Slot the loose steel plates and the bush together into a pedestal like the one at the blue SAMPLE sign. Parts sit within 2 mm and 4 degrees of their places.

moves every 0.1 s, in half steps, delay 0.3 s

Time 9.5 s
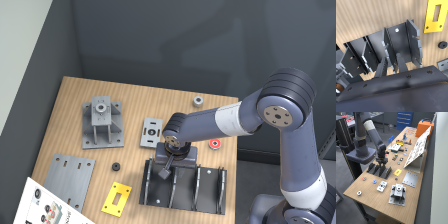C554 R521807413500600500401500511028e565681390

hold
R502500501500500500472
hold
hold
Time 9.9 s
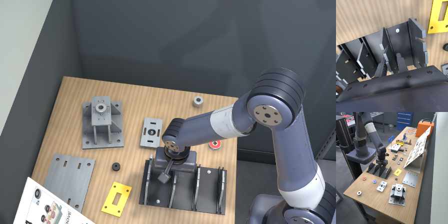C554 R521810413500600500401500511028e563682391

R501498498
hold
hold
hold
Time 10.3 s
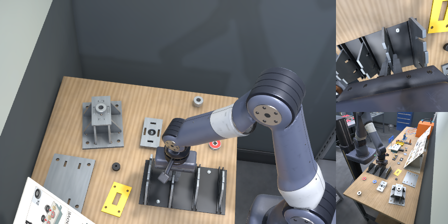C554 R521811413500600500401500511006e563682391

hold
R500478500
R500460500
R500448500
R500446500
R502458501
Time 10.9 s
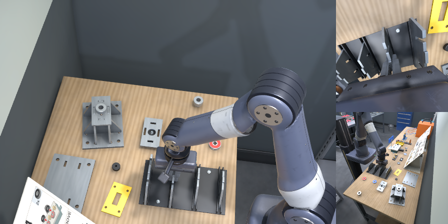C554 R521808413500600500401500511006e566681390

R502474501
hold
hold
hold
